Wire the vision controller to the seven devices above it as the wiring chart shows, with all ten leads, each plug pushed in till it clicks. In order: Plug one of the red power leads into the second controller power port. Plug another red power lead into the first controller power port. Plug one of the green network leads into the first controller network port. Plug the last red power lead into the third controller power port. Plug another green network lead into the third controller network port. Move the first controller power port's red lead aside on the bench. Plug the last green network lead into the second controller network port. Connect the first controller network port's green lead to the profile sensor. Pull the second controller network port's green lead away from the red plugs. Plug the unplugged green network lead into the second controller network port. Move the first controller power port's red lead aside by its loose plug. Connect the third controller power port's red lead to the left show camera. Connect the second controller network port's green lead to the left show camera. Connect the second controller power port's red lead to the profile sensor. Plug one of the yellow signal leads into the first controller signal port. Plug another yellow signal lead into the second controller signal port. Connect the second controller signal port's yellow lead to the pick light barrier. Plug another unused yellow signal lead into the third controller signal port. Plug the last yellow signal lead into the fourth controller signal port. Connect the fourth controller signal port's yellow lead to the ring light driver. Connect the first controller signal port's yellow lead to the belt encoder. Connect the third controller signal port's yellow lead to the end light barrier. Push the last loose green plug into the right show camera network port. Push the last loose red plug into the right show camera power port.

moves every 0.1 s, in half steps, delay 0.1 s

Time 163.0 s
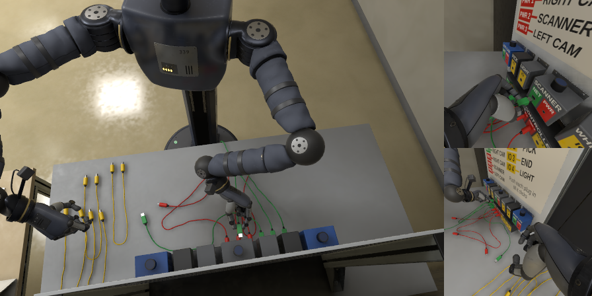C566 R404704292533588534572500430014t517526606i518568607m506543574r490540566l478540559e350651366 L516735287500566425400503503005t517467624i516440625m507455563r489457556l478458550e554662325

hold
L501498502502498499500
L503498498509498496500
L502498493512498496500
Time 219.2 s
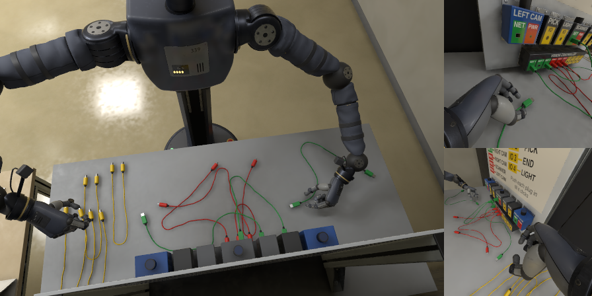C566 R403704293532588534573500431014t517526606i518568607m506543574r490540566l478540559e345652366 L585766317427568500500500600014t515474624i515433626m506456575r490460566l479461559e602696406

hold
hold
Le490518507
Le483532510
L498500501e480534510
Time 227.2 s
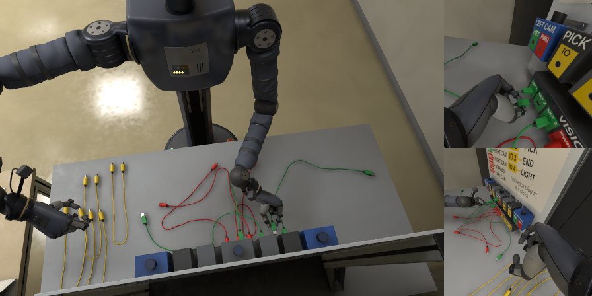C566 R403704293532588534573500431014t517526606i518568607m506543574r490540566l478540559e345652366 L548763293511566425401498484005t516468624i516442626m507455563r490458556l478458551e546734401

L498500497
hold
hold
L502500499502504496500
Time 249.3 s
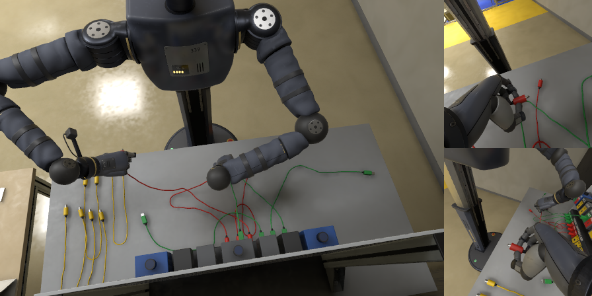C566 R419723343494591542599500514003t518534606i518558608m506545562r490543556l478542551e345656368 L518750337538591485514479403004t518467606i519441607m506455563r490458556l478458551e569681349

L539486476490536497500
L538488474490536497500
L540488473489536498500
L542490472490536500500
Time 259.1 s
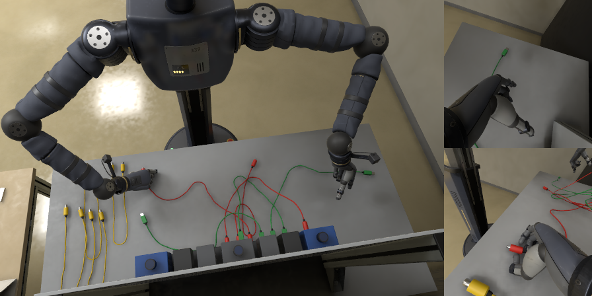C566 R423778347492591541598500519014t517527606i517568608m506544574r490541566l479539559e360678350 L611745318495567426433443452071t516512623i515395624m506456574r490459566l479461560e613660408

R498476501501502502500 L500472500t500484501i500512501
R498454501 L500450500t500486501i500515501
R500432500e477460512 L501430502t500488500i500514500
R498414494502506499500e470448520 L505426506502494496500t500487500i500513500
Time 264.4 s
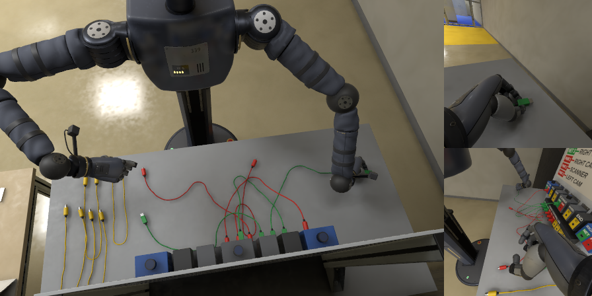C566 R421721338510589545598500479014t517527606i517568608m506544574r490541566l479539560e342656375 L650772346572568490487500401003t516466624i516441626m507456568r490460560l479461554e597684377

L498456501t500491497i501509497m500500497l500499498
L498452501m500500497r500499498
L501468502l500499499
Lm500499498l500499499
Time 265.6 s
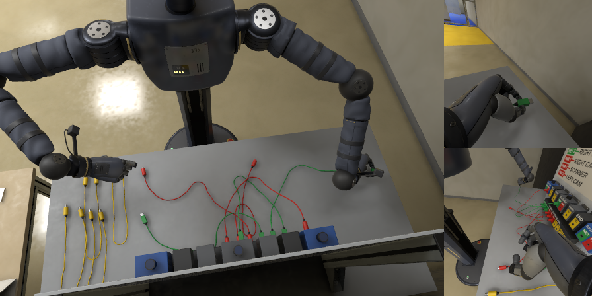C566 R421721338510589545598500479014t517527606i517568608m506544574r490541566l479539560e342656375 L647755340574565483479498402004t515467624i516441626m507455563r490457557l478458552e603674380

L466432450487526479500t501489497i501510497
L458434449488526477500t502487496i502512496
L449438443487526475500t502486496i503514496l500500499
L437446442487524475500t502484495i503515494e485486466
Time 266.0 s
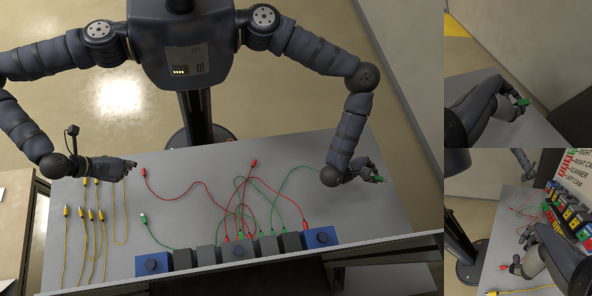C566 R421721338510589545598500479014t517527606i517568608m506544574r490541566l479539560e342656375 L638740328577551463460495409004t516467624i516441626m507455563r490457557l478458552e605667381

L427456444487522475500t502483495i503517494m500500499e480492463
L418464446487524479500t501485495i501516494r500500499e477500462
L415472451492526486500t501486496i501514495e477502465
L418478456497530492500t501488497i501512496e480496470
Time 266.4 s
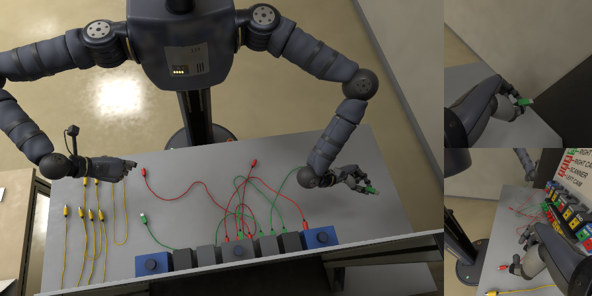C566 R421721338510589545598500479014t517527606i517568608m506544574r490541566l479539560e342656375 L619729314575533442440494420004t516466624i516441626m507455563r490457556l478458551e600666372

L423484462503534498500t501491497i501509497
L432486468510534503500
L441488474512534506500m500500501l501500501
L450492482515534507500r500500501
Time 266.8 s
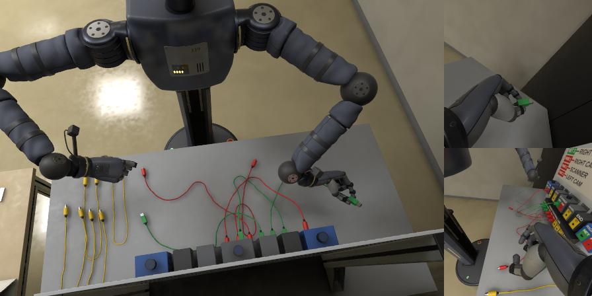C566 R421721338510589545598500479014t517527606i517568608m506544574r490541566l479539560e342656375 L604726307560537429424497435004t516466624i515440626m507455563r490457556l478458551e598664369

L455492486518532507500t501491498
L457496489519532509500
L460498492519532509500
L463498497519530509500
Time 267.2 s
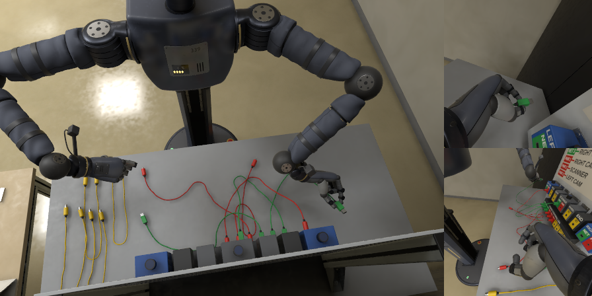C566 R421721338510589545598500479014t517527606i517568608m506544574r490541566l479539560e342656375 L592725303536551422409500458004t516467625i516440626m507455563r490457557l478458551e600658371

L463502500520530507500
L460508502522530506500
L456514500519530506500
L464526484512520503500e490496483
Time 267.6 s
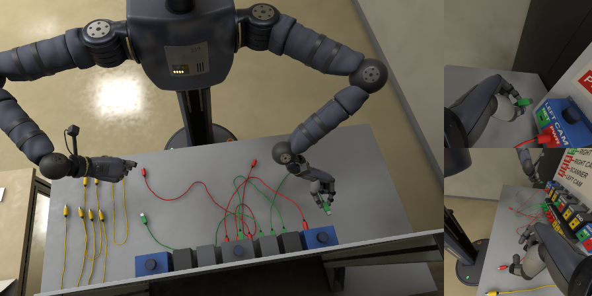C566 R421721338510589545598500479014t517527606i517568608m506544574r490541566l479539560e342656375 L584727303518563425403500477004t516467625i516440626m507455563r490457557l478458551e601655373

L476536468507510502500
R499500498 L490534465504504502500
L500524473t502488497i502511497
L502512486t502490497i502510497r500500499
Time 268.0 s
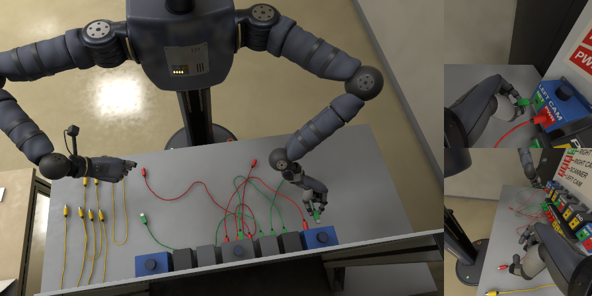C566 R421721338510589545598500479014t517527606i517568608m506544574r490541566l479539560e342656375 L579734297511567427401499484004t516467625i516440626m507455563r490457557l478458551e598656368

hold
Lt501491497
hold
hold
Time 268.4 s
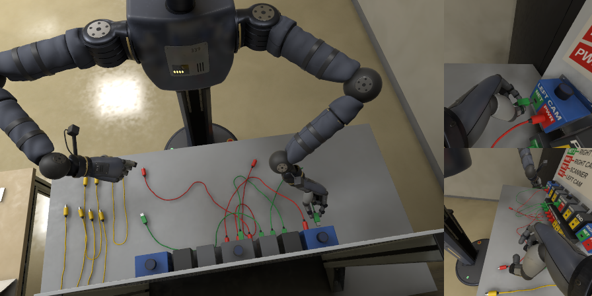C566 R421721338510589545598500479014t517527606i517568608m506544574r490541566l479539560e342656375 L579735297511567427401499484004t516466624i516440626m507455563r490457556l478458551e597657367

hold
L502500499503502500500
L502502496504502499500
L502502493504502499500
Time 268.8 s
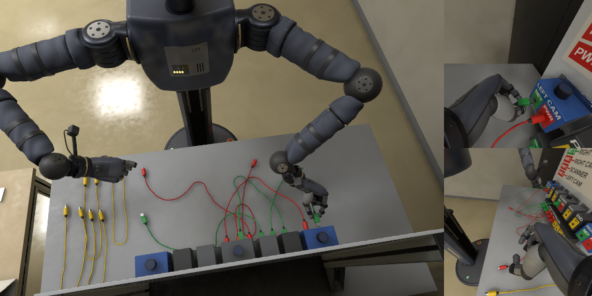C566 R421721338510589545598500479014t517527606i517568608m506544574r490541566l479539560e342656375 L580735296510568428401500485004t516466624i516440626m507455563r490457556l478458551e597657367

L501500492
L500498490
L500500490
L501500492
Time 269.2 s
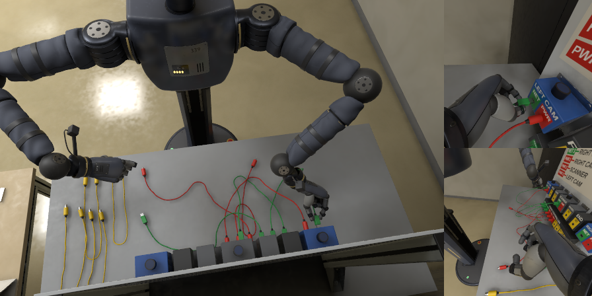C566 R421721338510589545598500479014t517527606i517568608m506544574r490541566l479539560e342656375 L580735294510569428401500486004t516466624i516440626m507455563r490457556l478458551e596657366

L501500492
hold
Lt502489497i501512496
Lt502487497i501514496
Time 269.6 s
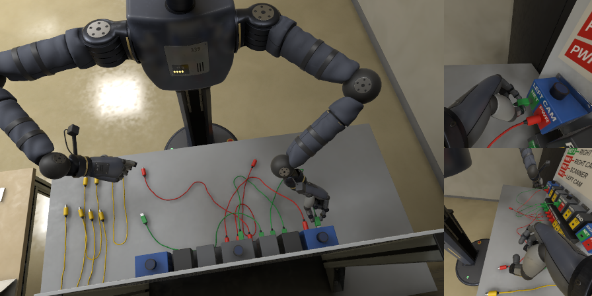C566 R421721339510589545598500479014t517527606i517568608m506544574r490541566l479539560e342656375 L580735293510569429401500486004t516466624i516440626m507455563r490457556l478458551e596657366

Lt502486496i502515495m500500499
Lt503481493i503520492
L500500490493500500500t505470487i506530486m500500501
L498500484487500499500t506464482i508536481m500500501
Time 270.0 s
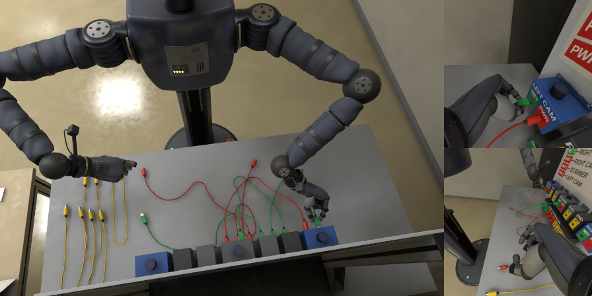C566 R421721338510589545598500479014t517527606i517568608m506544574r490541566l479539560e342656375 L580735293510569428401500486003t515466624i515441626m507455563r490457556l478458551e596657366

L496500481486500498500
L495500479486500498500i508536480m500500499
L496500474489500498500
L496498468489500498500
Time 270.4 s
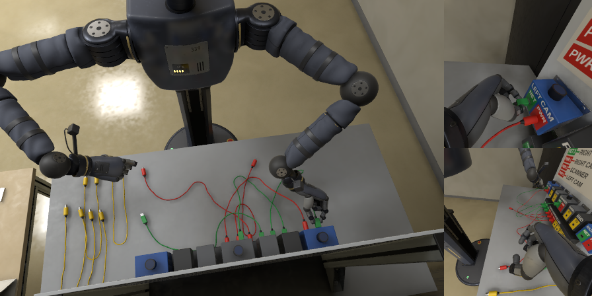C566 R421721339510589545598500479014t517527606i517568608m506544574r490541566l479539560e342656375 L580736292512562422401500485002t515464624i515440626m507455563r490457556l478458551e595659365

L498498464t505466483l500500499
L497500465
L497500465
L499502471
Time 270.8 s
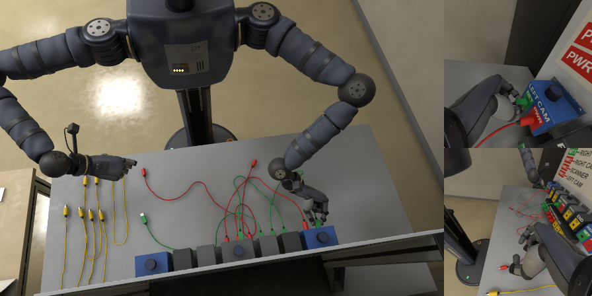C566 R421720339510589545598500479014t517527606i517568608m506544574r490541566l479539560e342656375 L580735290513560421401500484001t512463623i515439626m507455563r490457556l478458551e594660364

L501502484497504500500
L504504495
R500502493 L502504496497502500500
L502502493
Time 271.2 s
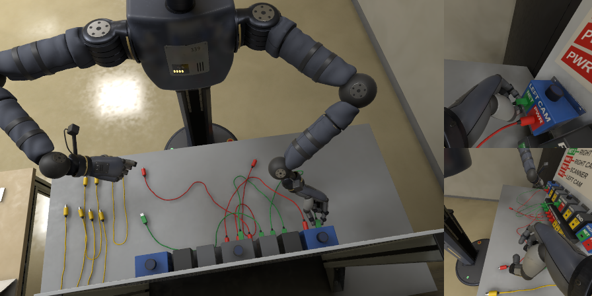C566 R421721339510589545598500479014t517527606i517568608m506544574r490541566l479539560e342656375 L580735290512559420401500485001t513463623i515439626m507455563r490457556l478458551e595660364

hold
L501502492
R502500496 L502502493t505474489i506530487
Lt502491497i502511497
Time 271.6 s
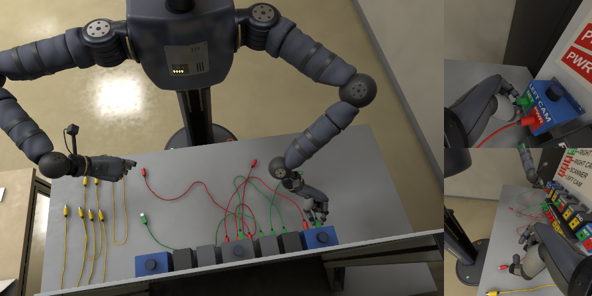C566 R421721339510589545598500479014t517527606i517568608m506544574r490541566l479539560e342656375 L580735290512558420401500485001t513463623i515439626m507455563r490457556l478458551e595661365

Lt500501500i500499500
Lt500502500i500498500
L501502494t500502500i499497500
L499502496t500503500i499496500
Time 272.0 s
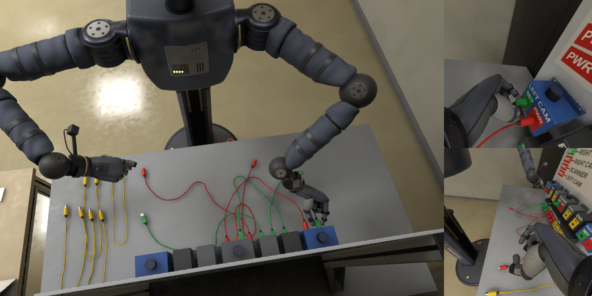C566 R421721338510589545598500479014t517527606i517568608m506544574r490541566l479539560e342656375 L580735290511558420401500486006t513466624i515437626m507455563r490457556l478458551e595661365

Lt502509500i500493499m500501505r500500503l500502504
Lt502508500i500495499m500501504r500501504l500501503
Li500498499m499501507r500502507l501502505
Lr500501504l501501503
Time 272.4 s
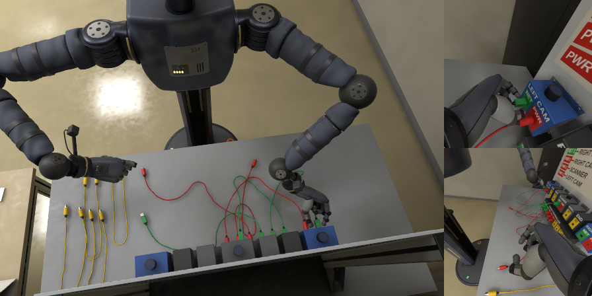C566 R421721338510589545598500479014t517527606i517568608m506544574r490541566l479539560e342656375 L580735289511558419401500486016t514474624i515431626m507456567r490458559l478460554e595661365

Lm500499504r500499503
Lt500500501m500500502r500500502l500500502
L503500500i500501500m500500502r500500502
Lt501500501m500500502l500500502
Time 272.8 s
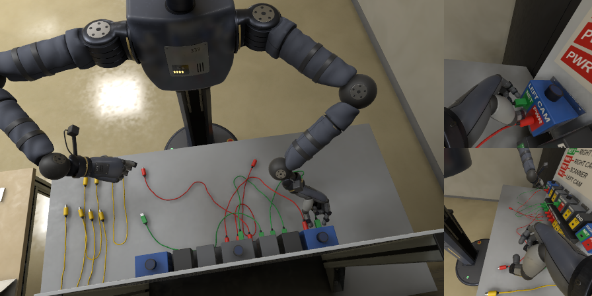C566 R421721338510589545598500479014t517527606i517568608m506544574r490541566l479539560e342656375 L580735289511558420401500486016t515475624i515431625m506456571r490459564l478461557e595661365

Lm500500502r500500502
Lm500500502r500501501l501500502
L501498502r500501501
L499486513
L496472528e511476512
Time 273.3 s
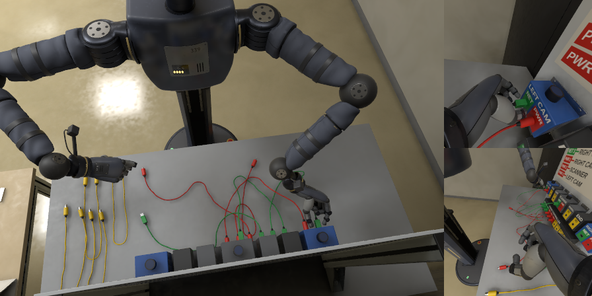C566 R421721338510589545598500479014t517527606i517568608m506544574r490541566l479539560e342656375 L580735290511558420401500486016t515475625i515431625m506457574r490460566l479461560e595661365

L495454544503496500500e517468520
L495442554508490501500
L504438546514482502500
L516446533517480503500
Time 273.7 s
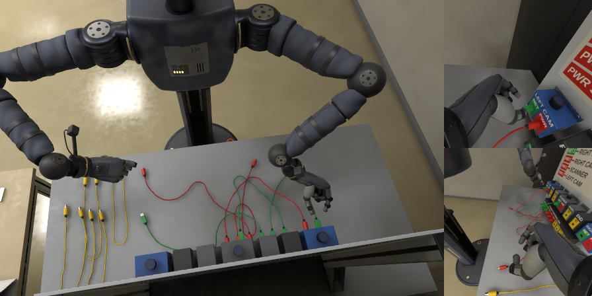C566 R421721338510589545598500479014t517527606i517568608m506544574r490541566l479539560e342656375 L580723301517563424402500478016t516475625i515431625m506457574r490460566l479461560e600653371

L513468515511486502500
Lt499500500
L502500499
hold
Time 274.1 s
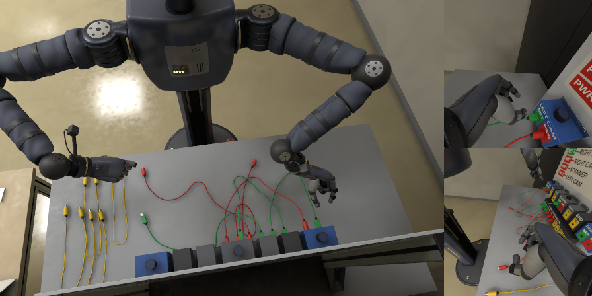C566 R421721338510589545598500479014t517527606i517568608m506544574r490541566l479539560e342656375 L582719303521567429404500472016t515475625i515431625m506457574r490460566l479461560e601650372

B500500501
B500500509
B500500525
L503500500 B500500543
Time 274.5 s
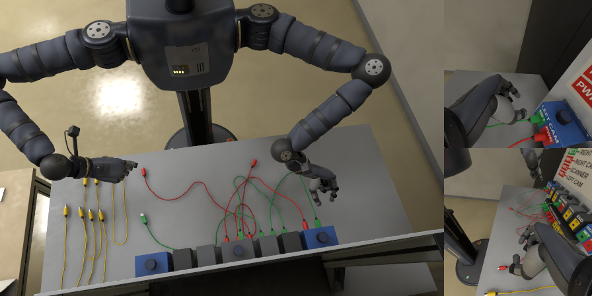C566 R422721337509589545598500481014t517527606i517568608m506544574r490541566l479539560e342656374 L584719305522567429404500471016t515475625i515431625m506457574r490460566l479461560e601650374

R504500499 L507502502 B500500556
R507500500 B500500563
B500500565
B500500562
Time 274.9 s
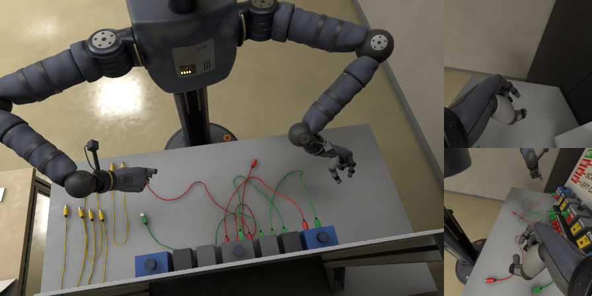C566 R442721329500589546600500501014t517527606i517568608m506544574r490541566l479539560e356656347 L607719330536567435412500452016t515475625i515431625m506457574r490460566l479461560e610650402

B500500553
B500500540
R497500500 B500500524
R497500500
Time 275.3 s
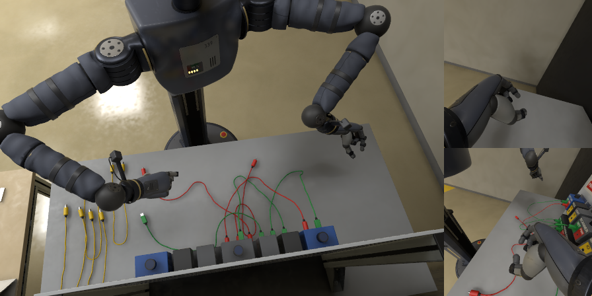C566 R455721326494589546599500513014t517527606i517568608m506544574r490541566l479539560e368656333 L618719348544567440419500441016t515475625i515431625m506457574r490460566l479461560e612650419

R496500501 L496498495
hold
R497500500 L497500500
hold
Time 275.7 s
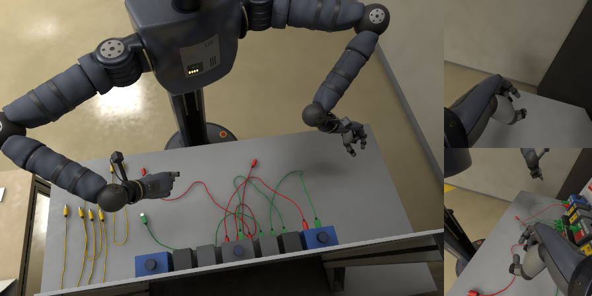C566 R454721326494589546599500513014t517527606i517568608m506544574r490541566l479539560e367656333 L617719347544567440419500441016t515475625i515431625m506457574r490460566l479461560e612650419

hold
hold
hold
hold
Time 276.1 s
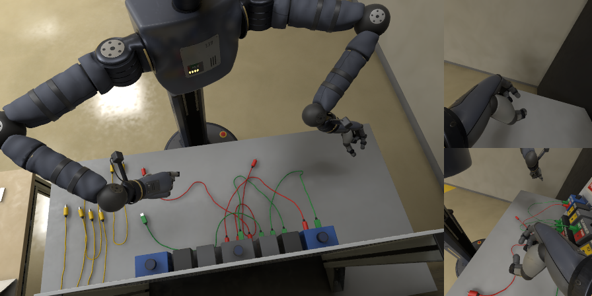C566 R454721326494589546599500513014t517527606i517568608m506544574r490541566l479539560e367656333 L618719347544567440419500441016t515475625i515431625m506457574r490460566l479461560e612650419

R522512506498502501500t500501500i500499500 L492504499500500507500
R546528516497506502500t501504499i501496499m500500499r500500499l500500499 L483510497502500516500
R568540522493512508500t500502499i500498499m500500499r500499500 L483510497504498526500
R583548526488518511500t500499500i500499500m500500501l501500500 L485508496505498534500
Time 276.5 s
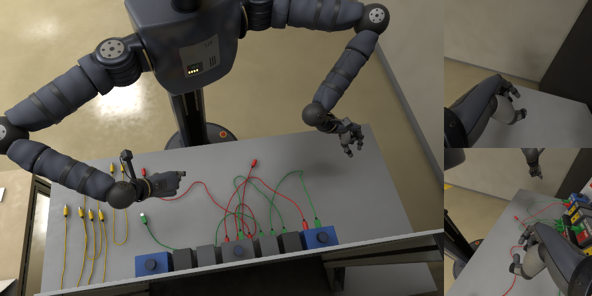C566 R463726329493590544600504508010t518529606i518566607m506544573r490540565l478539559e372657328 L614721347536572441420492441016t515475625i515431625m506457574r490460566l479461560e612650420

R588550532488518511500i500501501m500500501r500500501 L485504496502498536500
R588548535491516509500l500500501e584504436 L482502496500498537500
R588548535495514506500 L481502494498500538500
R588548535498512504500 L480502493497500540500
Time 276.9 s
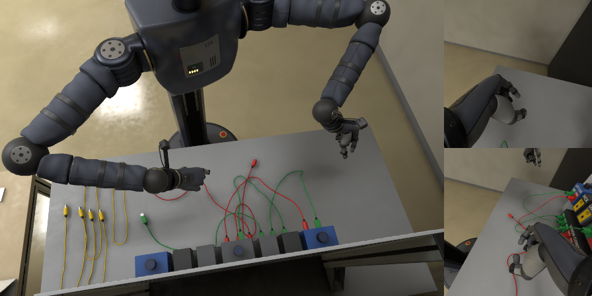C566 R480736335491591539599511498013t517527606i518567608m506544574r490540566l479539560e385658317 L610722346518579442425473440016t515475625i515431625m506457574r490460566l479461560e613649424

R589548537501512502500 L477500492496498538500
R588548535502514499500 L476498491494498536500
R586548533501518494500 L476494491492498536500
R587548531500524490500 L475492489490496537500
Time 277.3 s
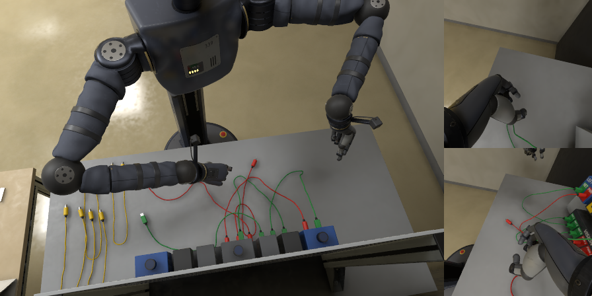C566 R502748344495591542598512486013t517527606i518567608m506544574r490540566l478539560e411667306 L603722343494578438439448440016t515475625i515431625m506457574r490460566l479461560e613650430

R586546529500530490500 L475488486489496535500
R583544526499534488500 L475486486487496537500
R577544521496536488500 L477486485486496535500e500500517
R570544518495534489500 L478484484485494533500
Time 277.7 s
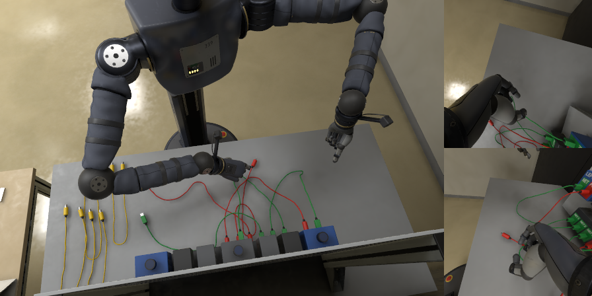C566 R521758350512591541593504464013t517527606i518567608m506544574r490540566l478539560e420690311 L597718340476568431458428444016t515475625i515431625m506457574r490460566l479461560e614651434

R559546516497526492500 L480478483485494533500
R545546514496516495500 L483476483483494535500
R529540509 L484476482482492533500
R516530505 L484476482481490531500
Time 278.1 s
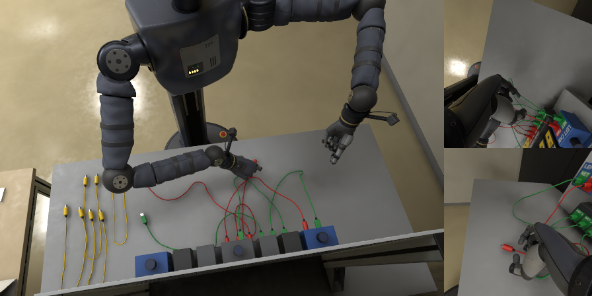C566 R531766353520591538588500453013t517527606i518567608m506544574r490540566l478539560e425703318 L593714336466553423479415451016t515475625i515431625m506457574r490460566l479461560e614652438

R507518502 L485472479481490531500
L486470478481490531500
L490470480481488529500
L494470482482488526500
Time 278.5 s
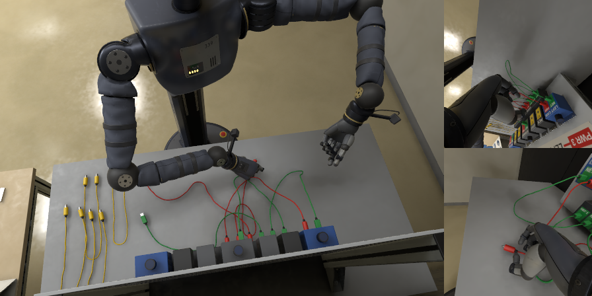C566 R532770353520591537588500453013t517527606i518567608m506544574r490540566l478539560e427706321 L590706330463530412506406465016t515475625i515431625m506457574r490460566l479461560e614655442

L497482490487494517500
L500494497495498506500
hold
hold
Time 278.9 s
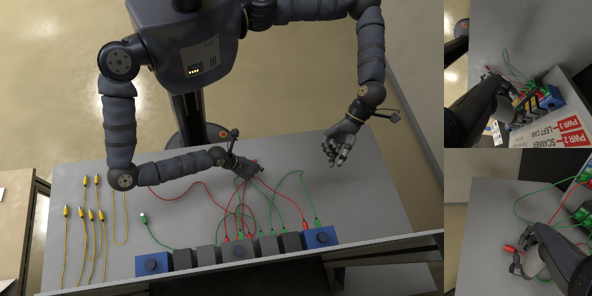C566 R532770353520591537588500453013t517527606i518567608m506544574r490540566l478539560e427706321 L590703329464522410514405471016t515475625i515431625m506457574r490460566l479461560e614655443

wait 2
R511510509502498499500e517500500
R523522518502496499500e531506505
R521530515500494500500e527512510
R510534507e517512513
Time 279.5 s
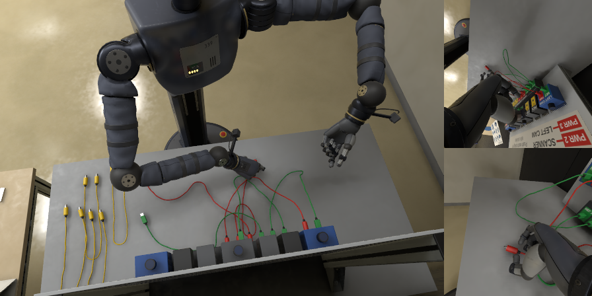C566 R535773356520590538589500455013t517527606i518567608m506544574r490540566l478539560e432708321 L590703329464522410514405471016t515475625i515431625m506457574r490460566l479461560e614655443

R504530502e510510510
R500520500e503510508
R500510500500500500500
R500502500
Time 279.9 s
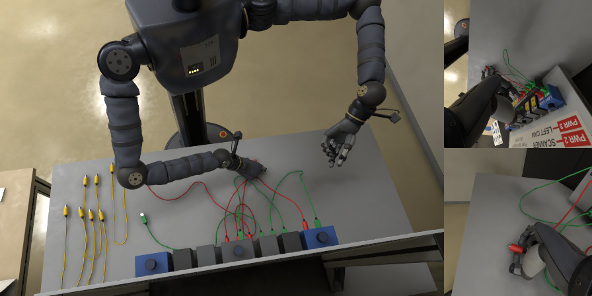C566 R536779356519590538590500456013t517527606i518566608m506544574r490540566l478539560e433709323 L590703329464522410514405471016t515475625i515431625m506457574r490460566l479461560e614655443

hold
Rt500504500i500496500
Rt500505500i500495500
Ri500495500
